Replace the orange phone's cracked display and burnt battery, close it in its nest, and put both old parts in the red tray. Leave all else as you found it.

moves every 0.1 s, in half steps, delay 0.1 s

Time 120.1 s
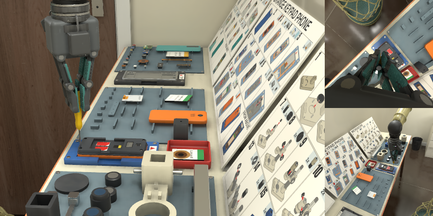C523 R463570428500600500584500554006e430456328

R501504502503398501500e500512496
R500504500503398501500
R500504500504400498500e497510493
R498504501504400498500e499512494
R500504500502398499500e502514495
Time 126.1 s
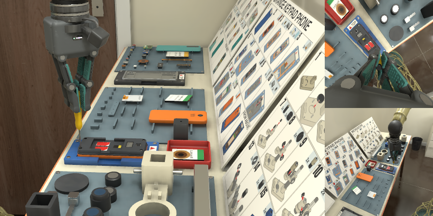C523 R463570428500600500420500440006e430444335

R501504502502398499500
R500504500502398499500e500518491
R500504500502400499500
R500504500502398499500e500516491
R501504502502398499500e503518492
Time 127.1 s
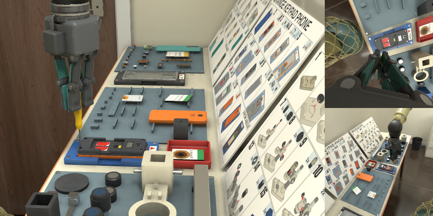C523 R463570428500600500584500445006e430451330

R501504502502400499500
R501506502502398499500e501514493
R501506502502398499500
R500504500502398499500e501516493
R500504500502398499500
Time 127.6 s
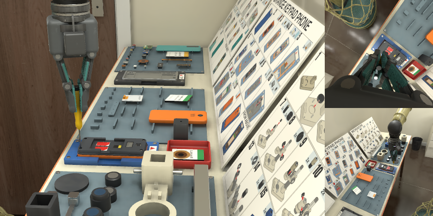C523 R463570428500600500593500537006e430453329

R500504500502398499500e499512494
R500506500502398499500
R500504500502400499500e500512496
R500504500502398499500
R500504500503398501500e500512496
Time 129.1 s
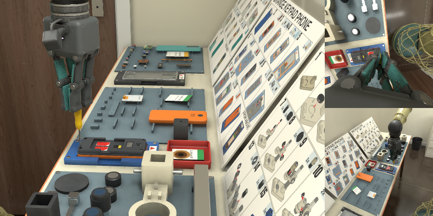C523 R463570428500600500413500549006e429459325

R501494502500506500500
R501494502498542501500
R498496501498580501500e500494504
R499498503498596501500
R500500500498598501500e501498502
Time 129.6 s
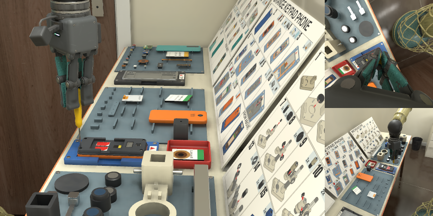C523 R463569428500600500440500580006e429457326

R500500500498600501500
R500500500497600499500e499492503
R499498503497600499500
R499498503500600500500e498490505
R501500502500600500500e499494503
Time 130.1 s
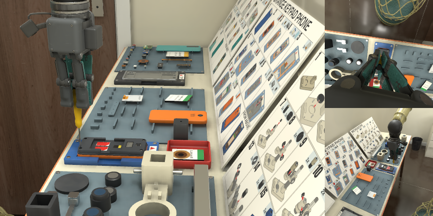C523 R463569428500600500530500595006e429455328

R500500500498600501500e502494504
R500500500498600501500
R500500500498600501500e501490506
R501500502497600499500e502496504
R500498500497600499500
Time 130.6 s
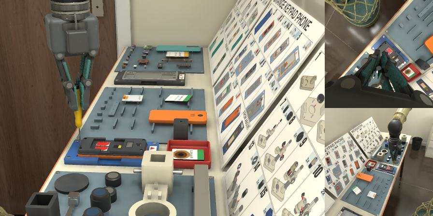C523 R463569428500600500595500530006e429453329

R500498500498600501500e500486509
R499498503498600501500
R498500501498600501500e501490506
R500500500498600501500
R500500500500600500500e499488507
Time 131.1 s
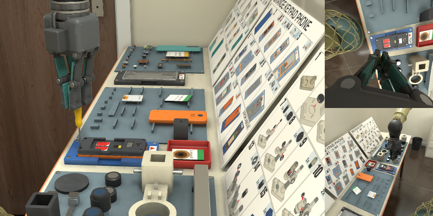C523 R463569428500600500579500439006e429449331

R501500502498600501500e500490504
R500500500498600501500e501490506
R500500500497598499500e502488508
R498498501497600499500
R498498501498600501500e501484511
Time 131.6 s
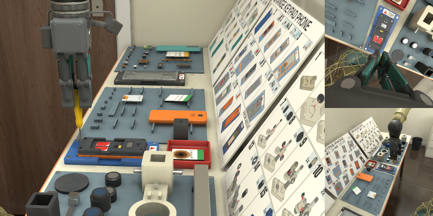C523 R463569428500600500497500400006e429446333

R500498500500600500500
R500500500500600500500e499484512
R499500503498600501500e503490512
R501500502498600501500
R500498500498600501500e500480513
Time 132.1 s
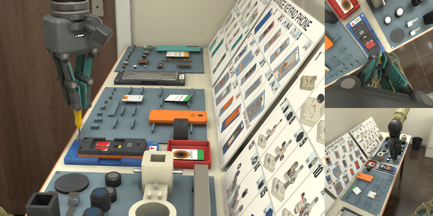C523 R463569428500600500416500445006e430442336

R498498501498590501500e499484512
R498502501499552498500
R500504500499518498500
R500506500
R501508502
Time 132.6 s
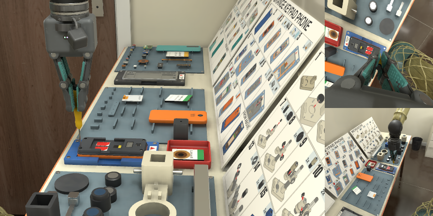C523 R463570428500600500400500495006e430438339

hold
hold
R500506500503492501500
R500504500503456501500e501516488
R498504501502420499500e502520486
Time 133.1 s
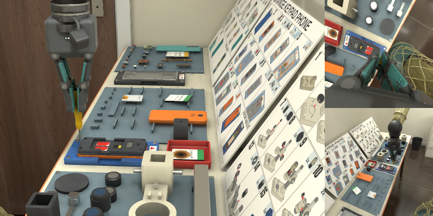C523 R463570428500600500401500489006e430438339

R499506503502402499500e502522486
R500506500503398501500
R500504500503398501500e500522485
R500504500502398499500
R500504500502398499500e501520488
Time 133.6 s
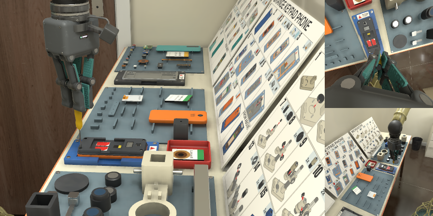C523 R463570428500600500449500414006e430443336

R501504502500398500500e503524488
R501506502500400500500
R500506500503398501500e500516491
R500506500502398499500
R500506500502398499500e499514489
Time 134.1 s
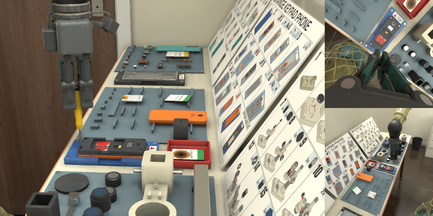C523 R463570428500600500541500409006e430447333

R500506500502398499500e501520488
R500504500502398499500
R500506500502398499500e501514493
R501506502502398499500e500518491
R500506500502398499500
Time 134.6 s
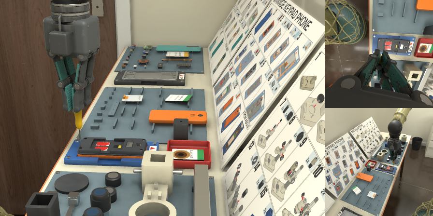C523 R463570428500600500598500480006e430450331

R500506500502398499500e501514493
R500506500502398499500
R500506500502398499500e501516493
R500504500502398499500
R500504500502398499500e501514493
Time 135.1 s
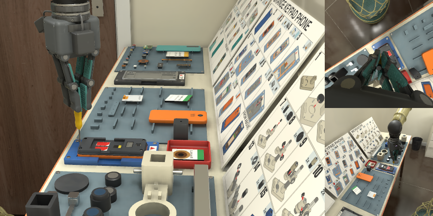C523 R463570428500600500572500569006e430453329

R501504502502398499500
R501504502502398499500e502514495
R500504500502400499500
R500504500502398499500e498512492
R500504500502398499500
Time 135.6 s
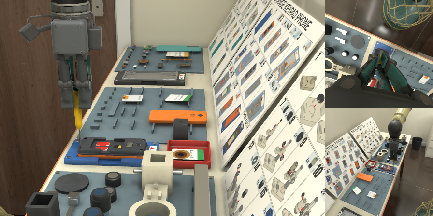C523 R463570428500600500486500599006e430455328

R500504500502398499500e499512494
R500504500503398501500
R500504500503408501500e500510496
R500504500502444499500
hold
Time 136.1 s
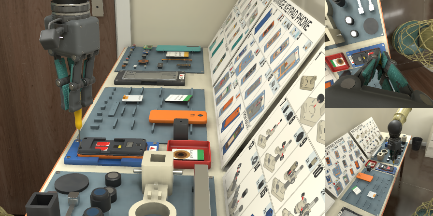C523 R463570428500600500415500552006e429457327

hold
hold
R501500502
R501494502500506500500
R500494500500542500500e496494500
R498496501498580501500e498496501
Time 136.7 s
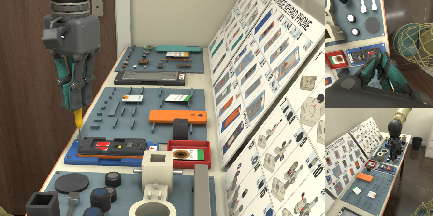C523 R463569428500600500416500555006e429457327

R498498501498596501500
R501500502498600501500e503490505
R501500502497600499500e502494504
R501500502497600499500
R500498500498598501500e500490504
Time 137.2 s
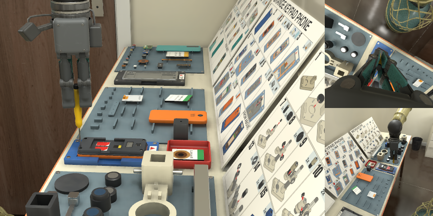C523 R463569428500600500493500600006e429455328

R500498500498600501500
R500500500498600501500e500492504
R499500503497600499500
R501500502497600499500e502492504
R501498502500600500500
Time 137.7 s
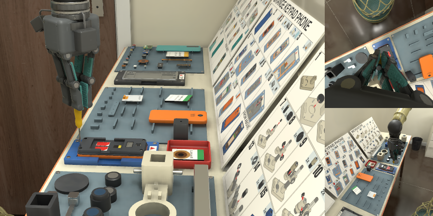C523 R463569428500600500577500564006e429452330

R500500500500600500500e498490505
R499500498498600501500e500488509
R498500501498600501500e502488508
R501498502498600501500e502488508
R500498500498600501500e500486509
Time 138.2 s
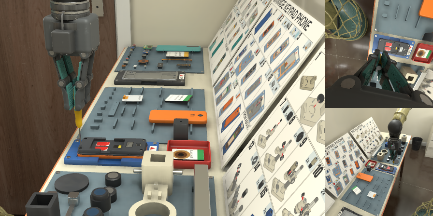C523 R463569428500600500596500473006e429449331

R500500500498600501500e501486511
R498500501497600499500e501486511
R499500503497600499500
R500498500498600501500e501486511
R500498500498600501500
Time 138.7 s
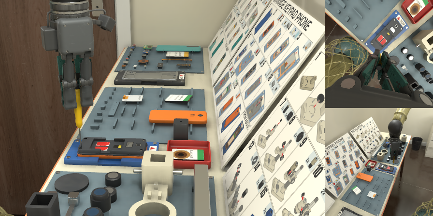C523 R463569428500600500534500406006e429445334

R500500500500600500500e501486511
R499500503500598500500e500488509
R498500501498600501500e501486511
R500498500498600501500
R500498500498600501500e500480515
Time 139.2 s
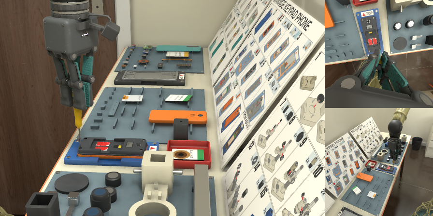C523 R463569428500600500442500418006e430441337

R498500501498600501500e502484514
R500500500497600499500e501480517
R501500502499590498500
R499500503500552500500
R498502501500516500500
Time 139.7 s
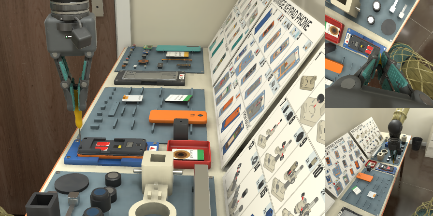C523 R463569428500600500400500492006e430435342

R500506500e504508498
R500508500
R500506500
hold
hold
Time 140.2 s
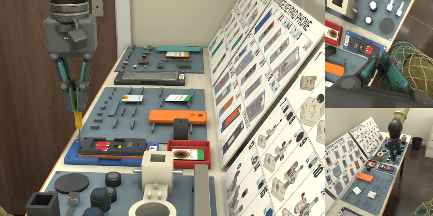C523 R463570428500600500400500495006e430435342

R500506500500458500500e503512492
R500506500500416500500
R502506499502400499500e501522484
R502506499502398499500e502526479
R502506499502398499500e501524484
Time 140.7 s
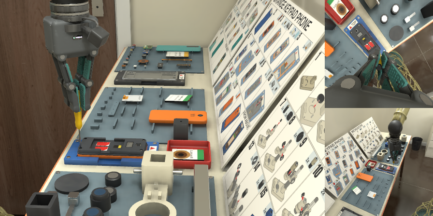C523 R463570428500600500420500440006e430437340

R500506500502398499500e500520487
R500506500502398499500e500520487
R501506502502400499500e503520488
R501506502502398499500e503520488
R501506502502398499500e501520488
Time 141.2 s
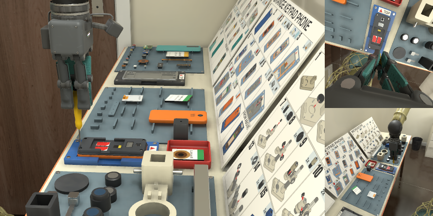C523 R463570428500600500503500400006e430442336

R500506500502398499500
R500506500502398499500e500518487
R503506501502398499500
R503506501502398499500e501518488
R501506502504398498500
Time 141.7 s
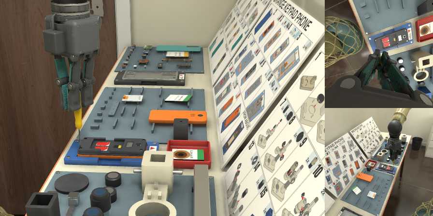C523 R463570428499600500584500445006e430446334

R500506500504398498500e499516487
R500506500504398498500e499518489
R501506502502398499500e502520490
R501506502502398499500
R501506502502398499500e500514491
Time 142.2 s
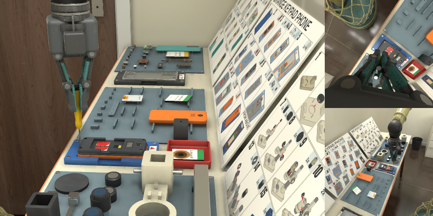C523 R463570428500600499593500537006e430450331

R500506500504398498500
R500506500504398500500e498516490
R500506500503398501500
R498506501502398499500e501514493
R498506501502398499500
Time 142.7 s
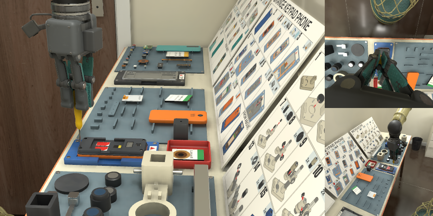C523 R463570428500600500524500597006e430452330

R500506500503398501500e501516493
R500506500503398501500
R500506500502398499500e502516495
R498506501502398499500
R500506500502408499500e500512496
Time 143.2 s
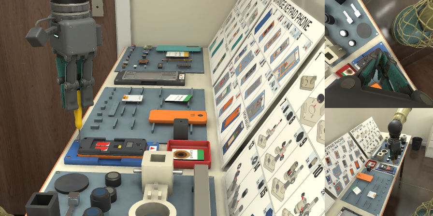C523 R463570428500600500434500575006e429455328

R500506500501444502500
hold
R500506500500496500500
hold
R500504500
